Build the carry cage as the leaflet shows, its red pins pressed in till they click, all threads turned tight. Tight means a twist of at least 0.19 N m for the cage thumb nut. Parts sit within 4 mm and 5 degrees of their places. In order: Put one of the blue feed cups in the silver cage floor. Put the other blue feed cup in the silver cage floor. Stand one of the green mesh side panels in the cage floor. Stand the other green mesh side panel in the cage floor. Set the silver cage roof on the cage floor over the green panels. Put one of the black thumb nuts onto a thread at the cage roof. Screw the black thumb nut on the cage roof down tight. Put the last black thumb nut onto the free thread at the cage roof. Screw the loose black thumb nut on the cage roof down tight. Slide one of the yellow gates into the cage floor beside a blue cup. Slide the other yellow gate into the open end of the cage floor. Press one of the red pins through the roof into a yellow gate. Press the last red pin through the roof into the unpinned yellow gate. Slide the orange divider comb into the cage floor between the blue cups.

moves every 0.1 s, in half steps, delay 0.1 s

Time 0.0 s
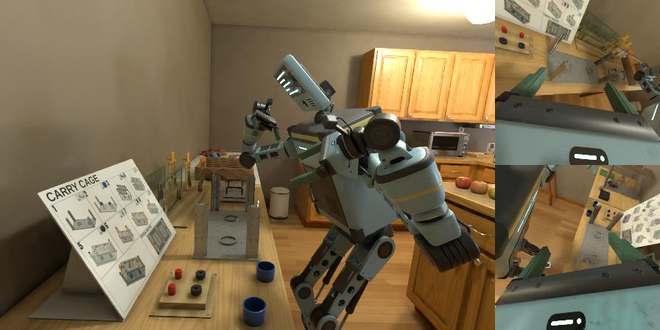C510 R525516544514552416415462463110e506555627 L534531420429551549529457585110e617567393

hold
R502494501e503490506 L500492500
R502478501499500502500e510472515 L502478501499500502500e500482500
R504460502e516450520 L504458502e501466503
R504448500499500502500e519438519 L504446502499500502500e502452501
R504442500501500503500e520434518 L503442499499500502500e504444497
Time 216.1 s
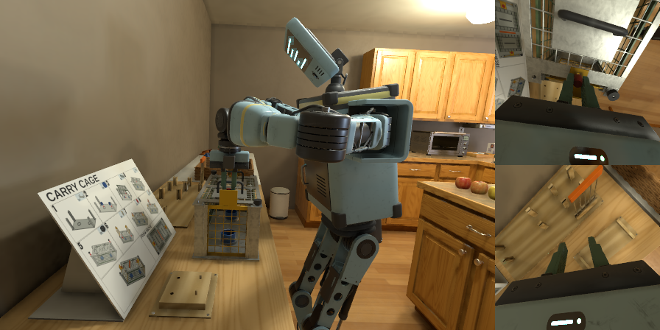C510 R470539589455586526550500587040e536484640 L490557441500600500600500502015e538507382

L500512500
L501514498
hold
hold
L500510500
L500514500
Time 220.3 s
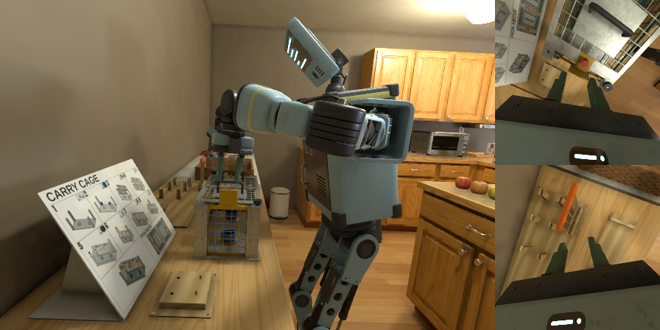C510 R456545603473589538584502555040e528484635 L489545435490600499594509532040e543503379

R464516537502536501500e470498472 L497496476503464511500e525496484
R464516537502538501500 L497496476505466512500
R464514537504538502500 L498494478505466512500
R465516535504536502500 L499496477505466512500
R466514534504534502500 L499494477505466512500
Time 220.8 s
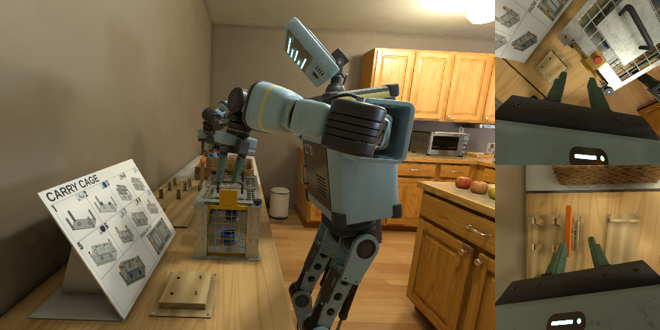C510 R447549613488588546597502523040e520485627 L489544429480598499578516561040e550502374

R468514533505532503500 L499494477507464513500
R478510524505524503500 L498494478509466512500
R487508516504514502500 L497496476509466512500
R494502506502506501500 L499494477509466512500
L499494477509466512500
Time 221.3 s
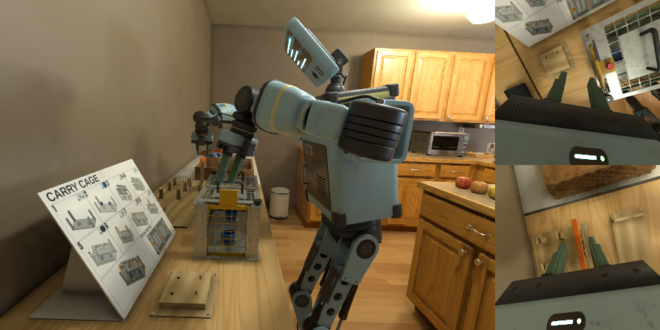C510 R440551619497586551600503501040e513488620 L488542422470595498552518584040e557503371

R500500500 L498496478509468512500
L499496477511468513500
L499494477511468513500
L499494477512468511500
L498494478514468512500
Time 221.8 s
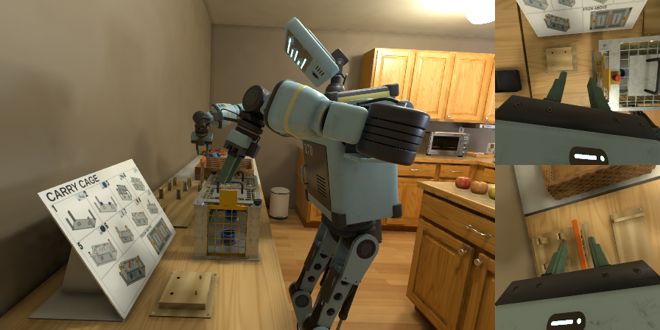C510 R440551619497586551600503501040e513489620 L488541416460592496522513597040e564504368

L498494478514468512500
L498494478514470512500
L498496478512472511500
L500496484509480509500
L500498491506488506500
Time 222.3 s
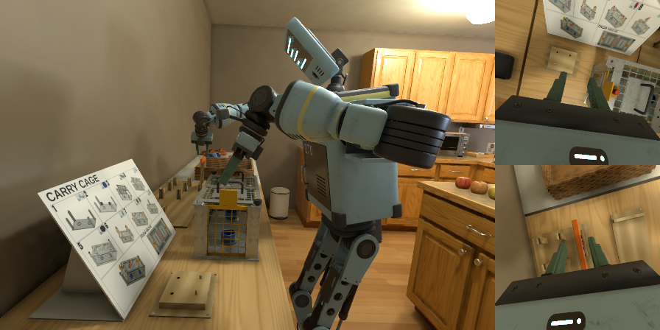C510 R440551619497586551600503501040e513489620 L487539410452588495493502600040e571505365

hold
hold
hold
R499506497
R499512497
R501522498
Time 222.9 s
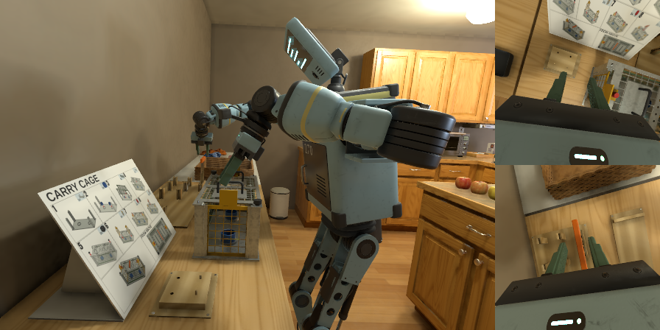C510 R440552619497586551600503501040e513489620 L488539410451587495490500599040e573505365

R501528498
R501530498
R501526498
R500520500
R500512500
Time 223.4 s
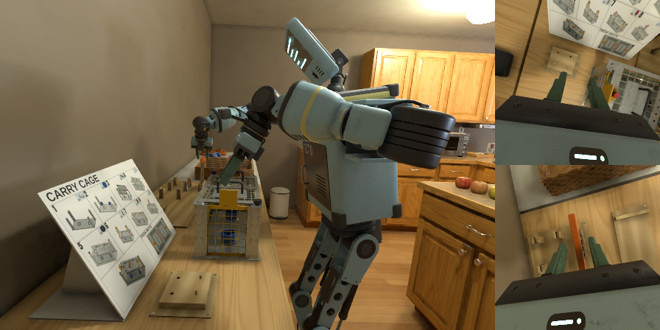C510 R440558619497586551600503501040e512492619 L488539410451587495490500599040e573505365

hold
hold
R500500500500500500460
hold
hold
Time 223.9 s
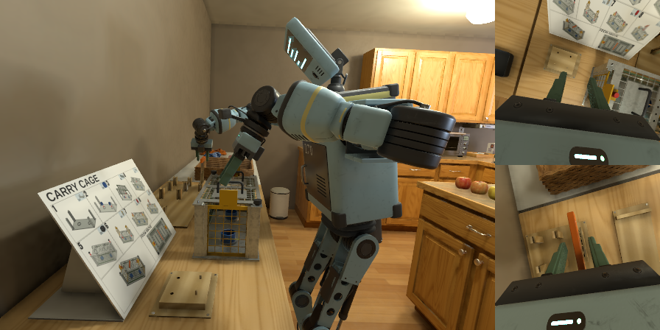C510 R440560619497586551600503501038e511492619 L488539410451587495490500599040e573505365

hold
hold
hold
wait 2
R500492500
R500480500
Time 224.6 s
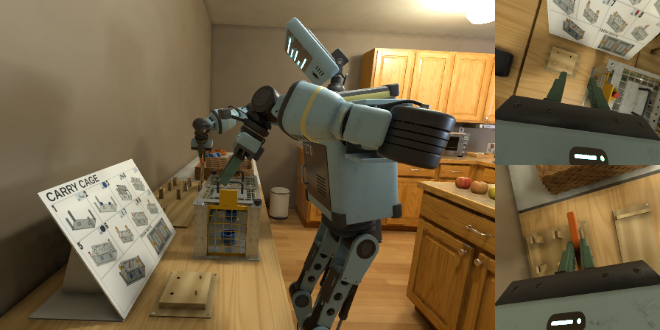C510 R440560619497586551600503501011e511492619 L488539410451587495490500599040e573505365

R500460500
R502440496e510470503
R505426487498496499500e512460502
R509422475498492499500
R518428451496484498500
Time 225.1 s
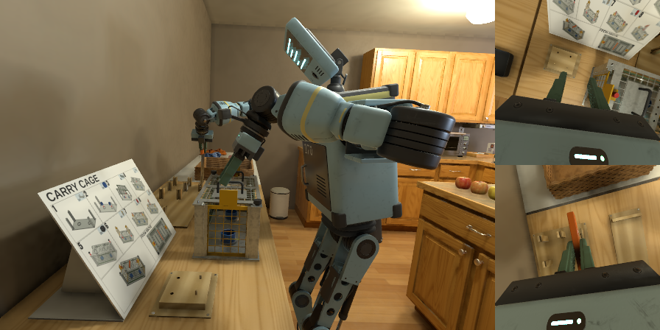C510 R441546617496586550600503503011e513487620 L487539410451587495490500599040e573505365

R526442428495476497500
R529450413493472496500
R529452409491470495500
R530452407493470496500
R532452408495470497500e502466483
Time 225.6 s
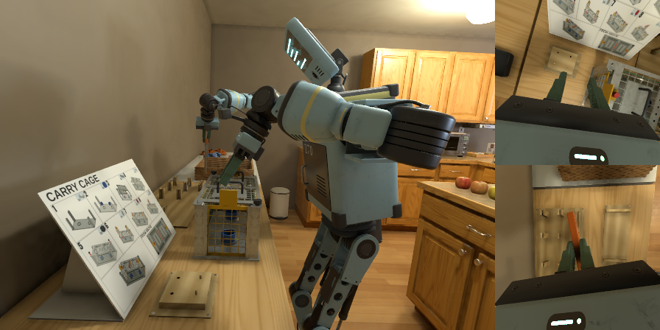C510 R448531596487589544597501526011e517478620 L488539410451587495490500599040e573505365

R532454408495470497500e501464478 Le500494500
R532454408495470497500
R531452405496468498500
R532452408496468498500
R530452407496468498500
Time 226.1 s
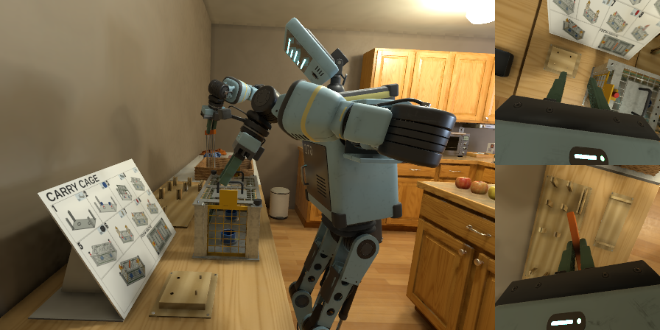C510 R457518571478591536585500553011e517470615 L488539410451587495490500599040e573504365

R530454407496468500500
R533460406497468501500
R534466405497468501500e495470454
R533476402499468502500
R534484400499468502500
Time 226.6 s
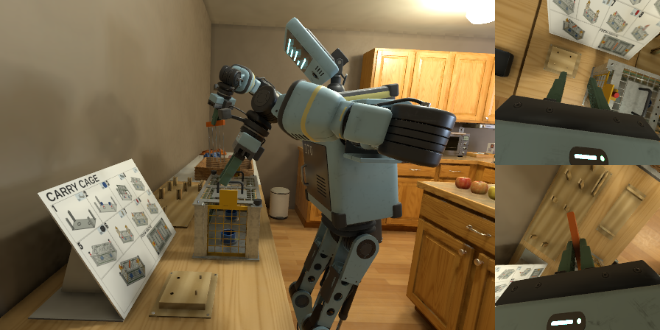C510 R466508546469591526566501575011e515463604 L488539410451587495490500599040e573504365

R534494400501466503500
R534492400500466504500
R534492400500466504500
R535494398500466504500
R534496400502466505500e499484436
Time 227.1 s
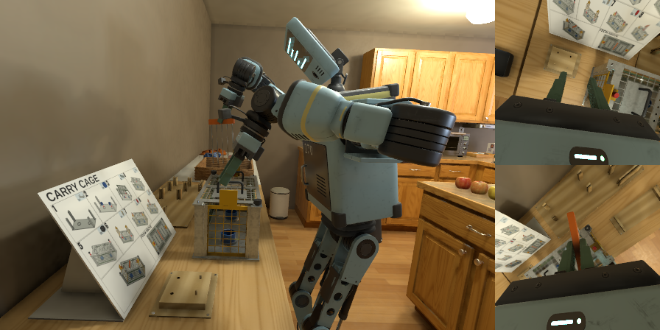C510 R475506519459590515539502592011e512458589 L488539410451587495490500599040e573504365

R534498400503468506500
R534508405503468506500
R532520408503470506500
R529534418502472505500
R526542428502476505500
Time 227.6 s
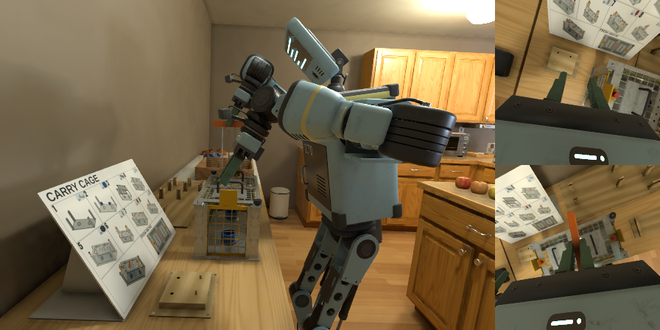C510 R484508493452587505511500599011e511456570 L488539410451587495490500599040e573504365

R519534449502484505500
R511522467501490503500
R505510487
R501502498
hold
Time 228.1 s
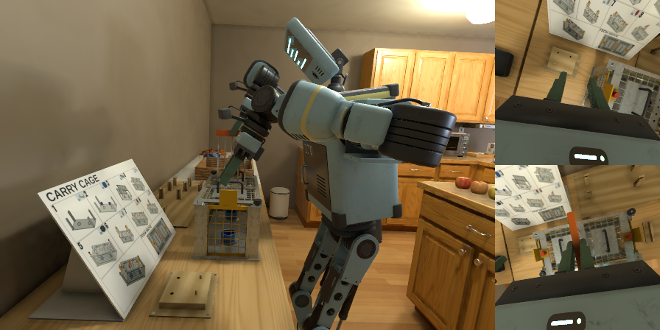C510 R488515483449586501499499600011e510459560 L488539410451587495490500599040e573504365

hold
R502514501
R503528504
R503526504502500501500
R501516503
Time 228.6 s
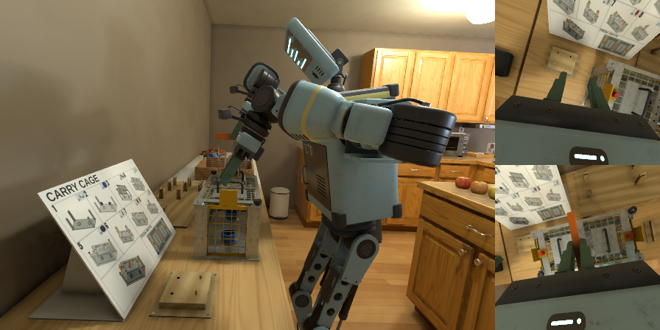C510 R488519483449586501499499600011e510460560 L488539410451587495490500599040e573504365

R502512501
R500512500
R500512500
R500514500
R500520500
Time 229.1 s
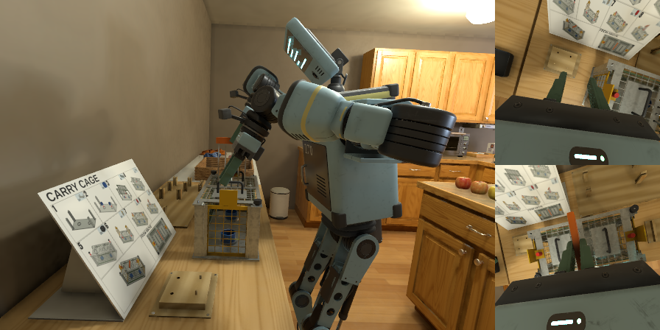C510 R488522484449586501499498600011e509461560 L488539410451587495490500599040e573504365

R501522498
R501516498
hold
hold
hold
R499512502
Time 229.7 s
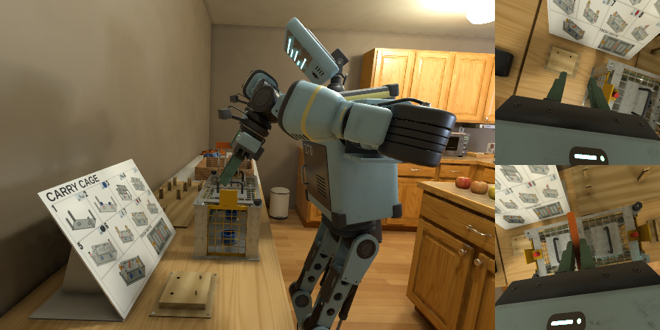C510 R488526483449586501499498600011e508463559 L488539410451587495490500599040e573504365

R499528502
R500550500e493516492
R500566500e491522488
R500578500
R502586501
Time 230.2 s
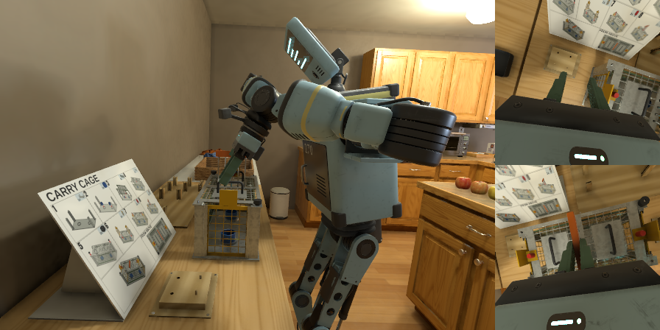C510 R488535484449586501499498600011e507466557 L487539410451587495490500599040e573504365

R502582501
R500576500
R500562500
R503548499
R502528501499502497500
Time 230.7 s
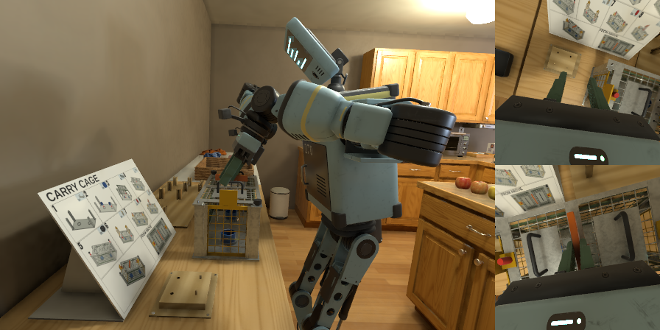C510 R488556484449586501499498600011e503477553 L488539410451587495490500599040e573504365

R500514500
R499506502500500500500
hold
R500502500
hold
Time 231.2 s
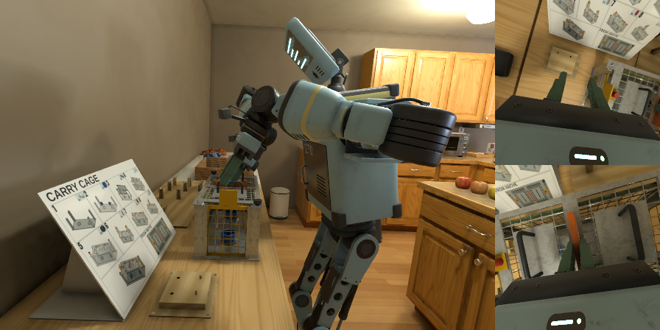C510 R488560484449586501499499600011e502480553 L488539410451587495490500599040e573504365

R500502500501500498539
hold
hold
hold
hold
hold
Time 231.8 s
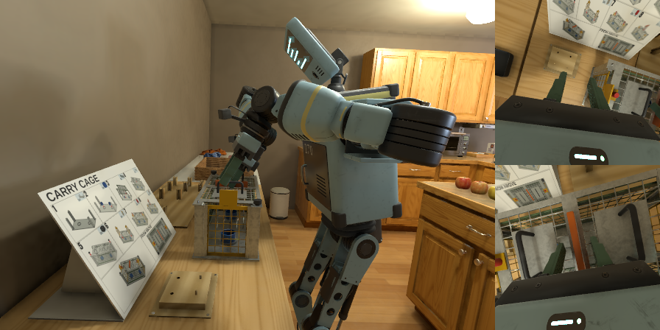C510 R488560484449586501499498600050e502480552 L488539410451587495490500599040e573504365

R500498500
R504488500e504486500
R509472500
R516450500
R522432501
R527420501
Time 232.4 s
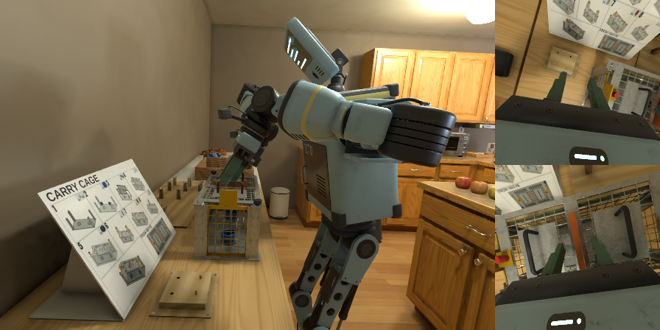C510 R490555484449586501500498600050e503476553 L487539410451587495490500599040e573504365

R527416501
R528418499
R525424500e522456510
R518442501
R511464501
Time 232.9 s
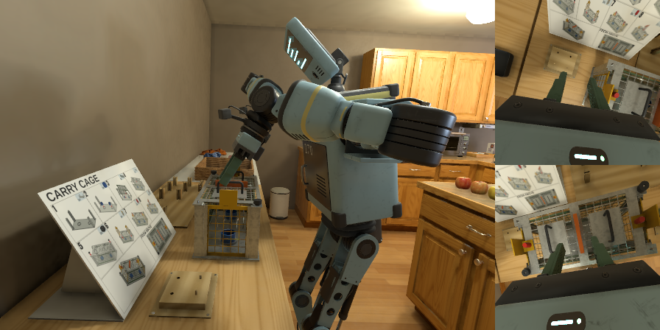C510 R497535484449586501500498600050e508464556 L488539410451587495490500599040e573504365

R504486500500500500500
R501494498
hold
hold
hold
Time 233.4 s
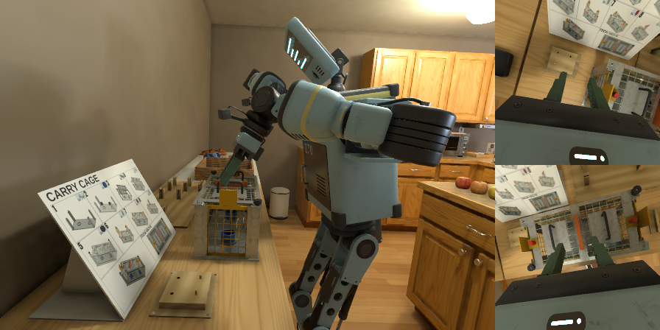C510 R499528484449586501500499600050e510461557 L487539410451587495490500599040e573504365

hold
hold
hold
hold
hold
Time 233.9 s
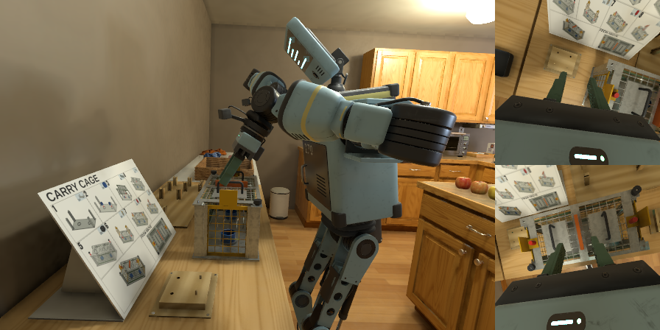C510 R499528484449586501500499600050e510461557 L487539410451587495490500599040e573504365

hold
hold
hold
hold
hold
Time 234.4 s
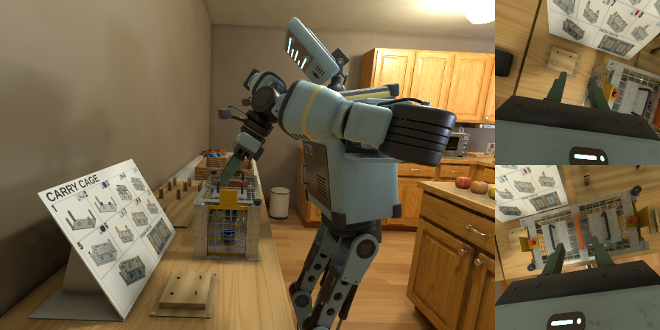C510 R499528484449586501500499600050e510461557 L488539410451587495490500599040e573504365

done
